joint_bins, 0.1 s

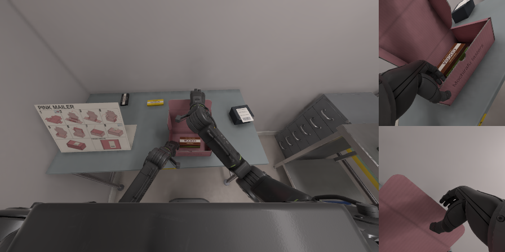R joints 21 6 -41 111 -29 -68 44, 563 -21 296, 57 0 -82, 82 0 57, 51, tips 13 7 104, 18 71 105, 4 71 106, -10 71 102, -23 66 92. L joints -10 13 -27 112 -2 -57 13, 398 77 74, 7 -2 -100, -94 33 -7, 24, tips 13 -20 104, 18 -57 105, 3 -57 105, -11 -56 102, -23 -59 92. Torso joints 928. Base. Head 0 56. Camera 124 0 736, 56 0 -83, 0 -100 0

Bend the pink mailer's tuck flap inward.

128 128 128 128 128 128 128 134 128 129 128 128 127 128 128 127 128 128 127 128 128 127 128 128 128 128 127 128 129 128 57 128 127 128 128 129 128 128 129 128 128 129 128 128 129 128 128 128 128 128 128 128
